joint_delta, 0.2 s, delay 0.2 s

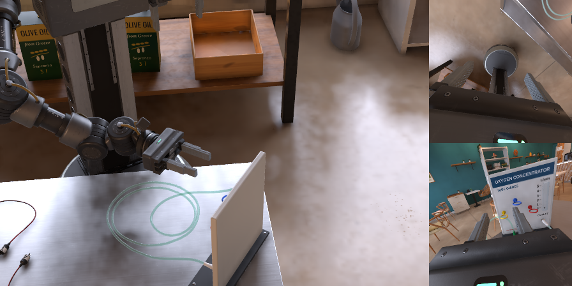R joints 75 22 -114 83 39 -28 77, 734 -33 185, 85 53 3, 53 -85 0, 51. L joints 135 17 -101 125 -65 37 -158, 375 96 331, 0 0 -100, 0 -100 0, 110. Torso joints 716. Camera 1767 -518 1299, -65 33 -68, 47 88 -2

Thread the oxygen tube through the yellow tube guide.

done
